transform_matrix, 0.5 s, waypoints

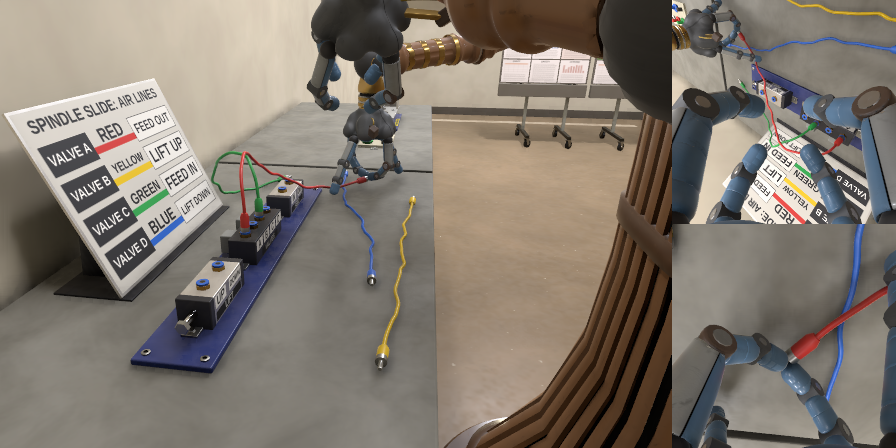R 482 -398 26, 0 0 -100, 82 -57 0, 0, tips 0 -9 162, 124 0 174, 0 11 162, -123 0 175. L 466 51 310, 17 -62 -76, -76 41 -51, 60, tips 0 40 179, 40 0 179, 0 -40 179, -40 0 179. Base. Camera 359 855 414, 15 -91 -38, -99 -16 0
right matrix: 0.574 0.819 -0.001 0.482 0.819 -0.574 0.001 -0.398 0.000 -0.001 -1.000 0.026; gripper: 0.000; thumb: 0.000 -0.009 0.162; index: 0.124 0.000 0.174; middle: 0.000 0.011 0.162; ring: -0.123 0.000 0.175
left matrix: -0.633 -0.755 0.172 0.466 -0.663 0.414 -0.624 0.051 0.400 -0.509 -0.763 0.310; gripper: 0.060; thumb: 0.000 0.040 0.179; index: 0.040 0.000 0.179; middle: 0.000 -0.040 0.179; ring: -0.040 0.000 0.179
base: 0.000 0.000 0.000

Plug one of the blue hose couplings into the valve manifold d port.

right matrix: 0.255 0.967 0.003 0.540 0.967 -0.255 0.002 -0.435 0.003 0.002 -1.000 0.027; thumb: 0.000 0.010 0.146; index: 0.119 0.000 0.176; middle: 0.000 -0.016 0.137; ring: -0.128 0.000 0.171
left matrix: -0.633 -0.755 0.171 0.467 -0.663 0.414 -0.624 0.050 0.400 -0.508 -0.763 0.310; gripper: 0.061
